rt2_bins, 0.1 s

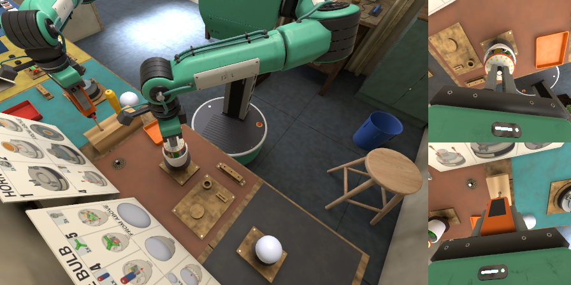R 721 -256 211, 0 1 -100, -25 -97 -1, 42. L 702 44 176, 0 0 -100, -72 -69 -1, 11. Base. Camera 958 278 657, -52 -21 -83, -43 90 3

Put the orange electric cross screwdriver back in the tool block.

0 128 128 118 128 128 128 181 128 128 122 128 128 128 255 128 128 128
